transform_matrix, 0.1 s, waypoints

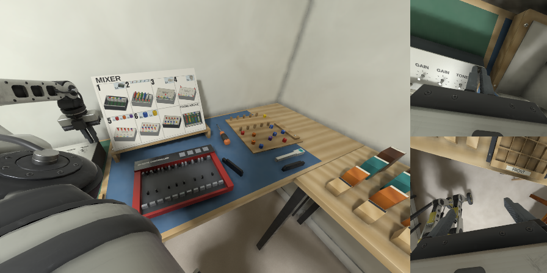R 294 -407 247, 0 0 -100, 0 -100 0, 110. L 149 712 98, 0 0 -100, 92 -40 0, 8. Base. Head 40 37. Camera 107 56 460, 61 51 -61, 64 -77 0
right matrix: 1.000 0.000 0.000 0.294 0.000 -1.000 0.000 -0.407 0.000 0.000 -1.000 0.247; gripper: 0.110
left matrix: 0.402 0.916 -0.001 0.149 0.916 -0.402 0.002 0.712 0.001 -0.002 -1.000 0.098; gripper: 0.008
base: 0.000 0.000 0.000
head: 0.699 0.650

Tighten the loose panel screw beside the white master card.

left matrix: 0.837 0.546 0.000 0.150 0.546 -0.837 0.002 0.713 0.001 -0.002 -1.000 0.097; gripper: 0.000
base: 0.000 0.000 0.001
head: 0.690 0.650
